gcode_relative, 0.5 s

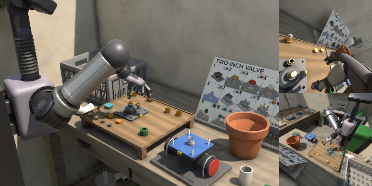R 466 -42 161, 0 0 -100, 81 -59 0, 69, tips 12 0 105, 20 83 106, 5 80 105, -8 34 55. Base. Camera -179 -1133 768, 47 78 -42, 85 -53 -4

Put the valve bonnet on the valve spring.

G91 G1 X-2.2 Y43.0 Z-19.0 A0.0 B0.0 C7.5 S67.9
M100 (thumb) 0.0 -2.0 0.1
M100 (index) 0.0 -1.5 -0.2
M100 (ring) 0.3 0.0 1.1
